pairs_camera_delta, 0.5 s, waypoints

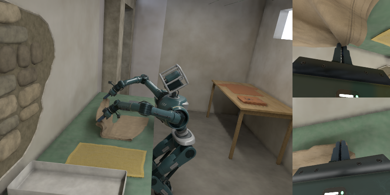R -392 1 2041, -77 59 24, 2 -36 93, 4. L -376 181 1710, -76 61 22, 1 35 -94, 4. Base. Camera 866, 10 -95 -31

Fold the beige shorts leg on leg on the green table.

R: position x=+0 y=+0 z=+0 grip=-4 | L: position x=+0 y=+0 z=+0 rotation rx=+0.0 ry=-0.1 rz=+0.0 grip=-4 | base forward=-19 left=+17 turn_left=-1.4
